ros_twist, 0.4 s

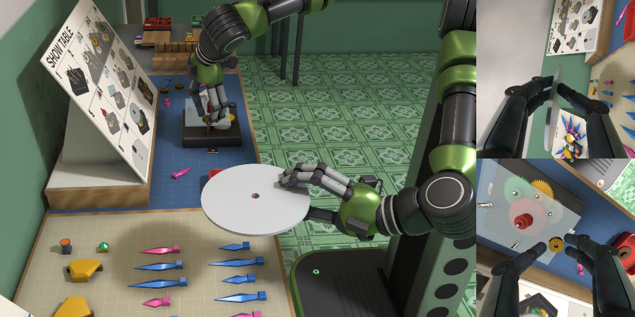R 498 -70 83, -1 0 -100, -58 82 1, 27, tips 0 -23 145, 12 21 146, -12 21 146. L 384 336 177, 88 -45 17, 15 -8 -98, 0, tips 0 9 144, 12 -7 146, -12 -6 145. Base. Camera 528 928 625, -9 -83 -56, -100 9 2

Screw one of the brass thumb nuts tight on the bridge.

right_twist: {linear: {x: 0.000, y: 0.003, z: -0.005}, angular: {x: 0.00, y: 0.00, z: 1.93}}
right_gripper: {position: 0.027}
right_thumb: {thumb_x: 0.000, thumb_y: 0.000, thumb_z: 0.000}
right_index: {index_x: 0.000, index_y: 0.000, index_z: 0.000}
right_middle: {middle_x: 0.000, middle_y: 0.000, middle_z: 0.000}
left_twist: {linear: {x: 0.000, y: 0.000, z: 0.000}, angular: {x: 0.00, y: 0.00, z: 0.00}}
left_gripper: {position: 0.000}
left_thumb: {thumb_x: 0.000, thumb_y: 0.000, thumb_z: -0.002}
left_index: {index_x: 0.000, index_y: 0.000, index_z: 0.000}
left_middle: {middle_x: 0.000, middle_y: 0.000, middle_z: 0.002}
cmd_vel: {linear: {x: 0.000, y: 0.000}, angular: {z: 0.000}}
